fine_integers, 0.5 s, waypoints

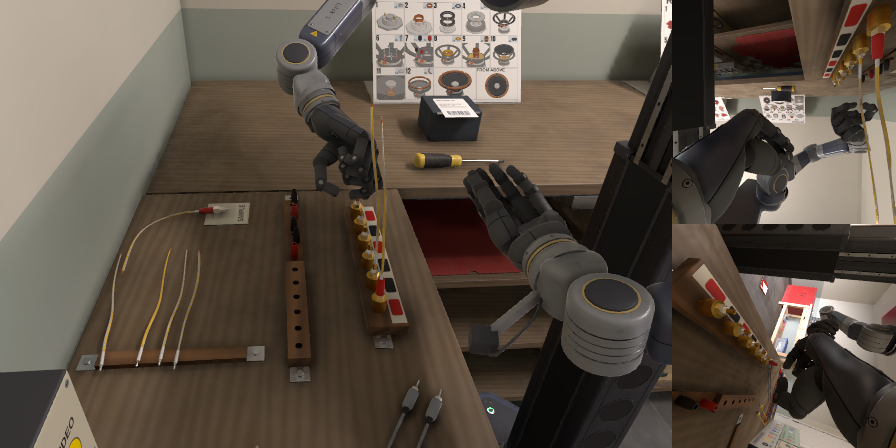R 350 -80 114, 29 75 -59, -93 36 -1, 5, tips 17 32 106, 18 62 108, 7 44 74, -10 40 65, -21 39 59. L 205 33 196, 34 -82 46, 48 57 66, 0, tips 15 -41 123, 22 -51 126, 4 -50 125, -12 -51 122, -27 -53 109. Base. Camera 466 542 493, -14 -82 -56, -99 15 3
34964,-7971,11353,-13008,18799,6461,521,1742,3238,10632,1815,6164,10752,660,4354,7417,-971,4044,6544,-2112,3946,5890,20486,3282,19574,9282,5795,-3009,0,1463,-4131,12350,2152,-5088,12575,447,-4972,12464,-1226,-5107,12174,-2742,-5286,10937,0,0,0

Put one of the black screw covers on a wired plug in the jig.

35525,-8447,11590,-13652,18779,6662,530,1773,3178,10640,1811,6157,10744,658,4379,7377,-972,4047,6637,-2099,3948,5944,20416,3289,19585,9283,5788,-3013,0,1472,-4358,12294,2067,-4775,12466,453,-4922,12438,-1227,-5129,12173,-2710,-5298,10930,5,1,-1
